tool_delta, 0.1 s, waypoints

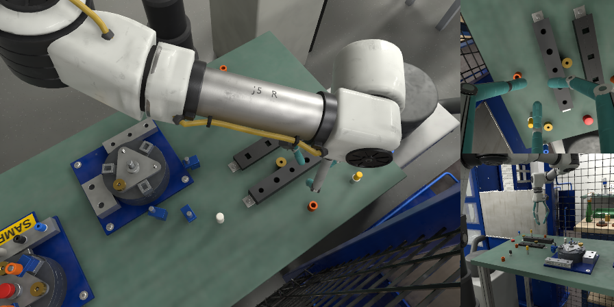R 158 616 238, -1 100 0, 26 0 97, 36, tips 0 -24 199, 22 12 199, -21 13 200. Base. Camera 742, -1 91 41, 100 1 0

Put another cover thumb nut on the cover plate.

R496504483500500499503t500498500i500500500m499500500 B500500500
